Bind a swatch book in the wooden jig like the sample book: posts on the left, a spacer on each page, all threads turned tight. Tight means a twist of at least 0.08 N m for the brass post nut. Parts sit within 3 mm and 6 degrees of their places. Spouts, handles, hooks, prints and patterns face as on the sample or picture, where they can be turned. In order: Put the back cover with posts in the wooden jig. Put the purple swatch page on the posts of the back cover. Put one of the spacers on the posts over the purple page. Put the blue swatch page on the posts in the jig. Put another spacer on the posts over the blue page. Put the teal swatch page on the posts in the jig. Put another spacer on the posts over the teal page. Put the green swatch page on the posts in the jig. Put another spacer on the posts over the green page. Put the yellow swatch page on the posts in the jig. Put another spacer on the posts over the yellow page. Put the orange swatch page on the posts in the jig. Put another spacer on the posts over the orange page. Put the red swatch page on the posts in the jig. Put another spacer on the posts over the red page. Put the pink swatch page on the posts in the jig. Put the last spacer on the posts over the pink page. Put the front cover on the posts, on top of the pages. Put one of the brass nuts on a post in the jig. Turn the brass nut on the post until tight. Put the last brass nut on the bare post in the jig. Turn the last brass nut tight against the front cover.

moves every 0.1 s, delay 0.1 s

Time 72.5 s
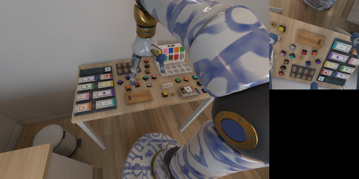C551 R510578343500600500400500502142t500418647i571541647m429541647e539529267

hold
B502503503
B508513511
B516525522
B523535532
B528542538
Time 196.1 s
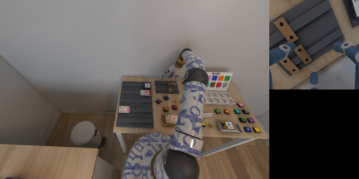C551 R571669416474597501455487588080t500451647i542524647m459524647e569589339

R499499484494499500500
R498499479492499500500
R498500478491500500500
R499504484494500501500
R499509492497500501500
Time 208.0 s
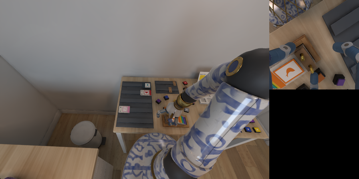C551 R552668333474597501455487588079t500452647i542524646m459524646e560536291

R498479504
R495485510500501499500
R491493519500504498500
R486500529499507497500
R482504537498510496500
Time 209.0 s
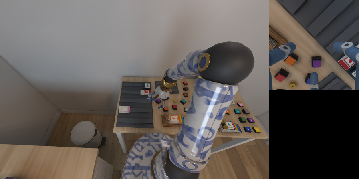C551 R537663363488599501479496598079t500452647i542524646m459524646e548543309

R478508545499513494500
R479508544499513493500
R481508540500510494500
R483509534500508496500
R488509526500505498500
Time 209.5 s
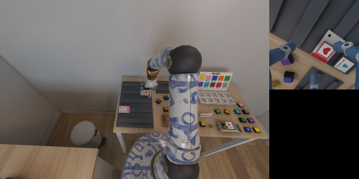C551 R525668387499600499501501600079t500452647i542524646m459524646e536556325

R494509515
R497507507
R499503502501500500500
hold
hold
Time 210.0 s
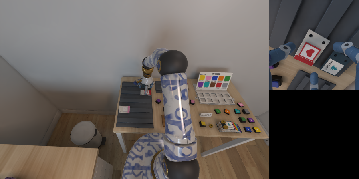C551 R522672393500600499504501600079t500452647i542524646m459524646e534560328

hold
R502506502t500497500i502501500m498501500
R503512503500499500500
R502514503m498501500
R500514501
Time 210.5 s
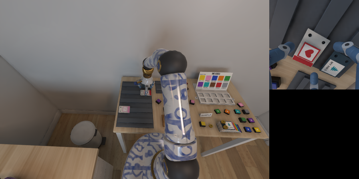C551 R523675393500600499503501600083t500450647i543525646m457525646e534563330

R500511500
R500508500
hold
hold
hold
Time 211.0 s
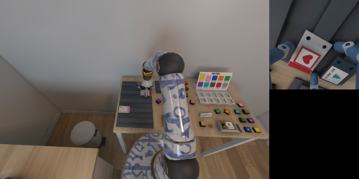C551 R523679394500600499503501600084t500450647i543525646m457525646e534565332

R500500500
Rt500503500i497499500m502498500
R501500500t500509500i493496500m507496500
Rt500512500i490494500m510494500
Rt500503500i496498500m504498500
Rt500504499i494496499m506496499
hold
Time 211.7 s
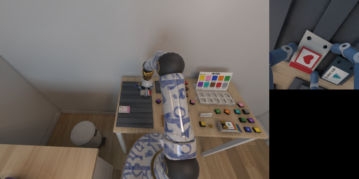C551 R523680394500600500503500600070t500455647i536522646m464522646e534565332

Rt500508499i494495499m506495499
hold
Rm504495499
Rt500507499i497495499
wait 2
R500494500i499495500m503494500
R500487499
R503481495
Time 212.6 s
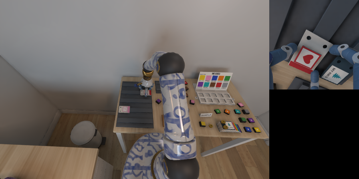C551 R523678394500600500503500600064t500458646i534520646m466520646e534563331

R507478490t500506500i493497499m507497499
R514479480t500505500i492498499
R516486477t500499501i501502501m498503501
R509494487i504503501
hold
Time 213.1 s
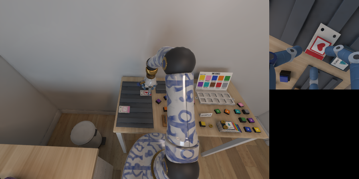C551 R529668386500600500503500600053t500464646i529517646m470517646e537554323

hold
R497501504t500497500i503502500m497502500
R493503508500499500500t500491500i508505500m493504500
R490505512500498500500t500490500i509505500m491505500
R488505515500498500500
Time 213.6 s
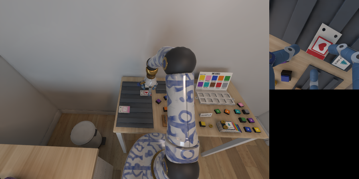C551 R527669388500600500502500600069t500457647i536521646m464521647e536556325

R489505513
R492504509500499500500
R496501505
hold
R500500500
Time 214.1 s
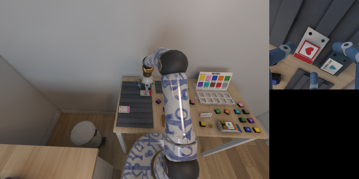C551 R523671393500600499500501600079t500452647i541524646m458524647e534560329

hold
R500501500t500497500i502502500m498501500
R501506500501500501500
R501513501501499501500t500498500i502501500
R501515501
R500514500
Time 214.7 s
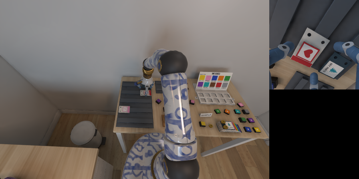C551 R523676393499600500499500600084t500450647i543525646m457525647e534563330

R500511499
R500508499
R500505500
hold
hold
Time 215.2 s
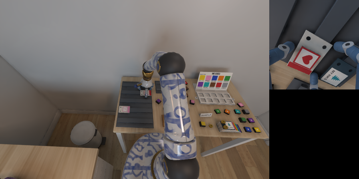C551 R523680393500600500499500600084t500450647i543525646m457525647e534564332

Rt500503500i497499500m503499500
Rt500508500i493496500m507496500
Rt500512500i490494500m511494500
Rt500503500i496497500m505498500
Rt500504499i494496499m506496499
R500500500t500505499i496496499
Rt500508499i494495499m506495499
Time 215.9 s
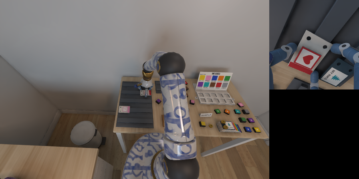C551 R523680393500600500499500600069t500455647i535521646m464522646e534564332

Rt500509499m505495499
Rt500508499i496495499
Rm503494499
hold
R500499500
R500494500i498494499m502494499
R501487499
R503481496
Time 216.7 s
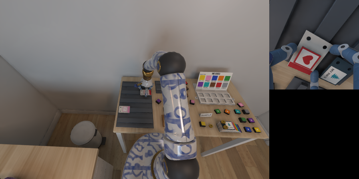C551 R523677393499600500499500600067t500455647i534521646m465521646e535563330

R506477491
R513479481i499494500m501494500
R520482471500501500500
R525487464499502500500
R527490461
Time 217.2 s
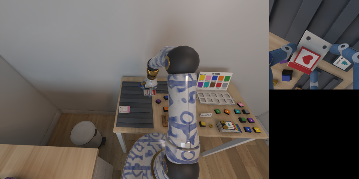C551 R532667381499600501501499600068t500455647i535521647m465521647e539550319

R528491459499501500500
R529491458
R529492458499501500500
R528493459499502500500
R529494458
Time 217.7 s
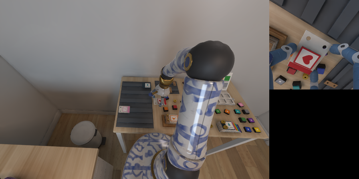C551 R547662358499600501503499600068t500455647i535521647m465521647e546539303

R529496458499501499500
R527498461499501499500
R524500466499501500500
R519503473
R513507481
